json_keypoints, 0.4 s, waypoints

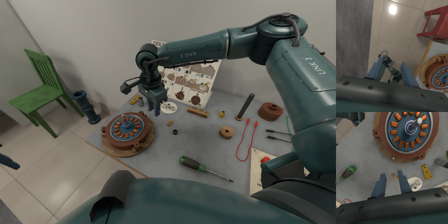R 462 -85 149, 1 0 -100, 92 39 1, 30. L 331 328 182, 0 0 -100, 70 -71 1, 46. Base. Head -18 46. Camera 106 -25 505, 66 -22 -72, -32 -95 0
{"right": {"points": [460.8, -85.5, 268.8, 438.9, -94.7, 148.6, 485.0, -75.2, 149.1]}, "left": {"points": [330.2, 328.2, 301.8, 354.2, 304.1, 182.0, 307.4, 351.3, 181.6]}, "base": [0.0, 0.0, 0.000], "head": [-0.321, 0.798]}

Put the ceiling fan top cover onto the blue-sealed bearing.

{"right": {"points": [444.8, -147.1, 268.0, 421.3, -154.9, 148.0, 468.6, -138.6, 148.1]}, "left": {"points": [330.3, 327.7, 301.7, 354.3, 303.8, 181.9, 307.6, 351.0, 181.5]}, "base": [-0.1, 0.0, 0.000]}
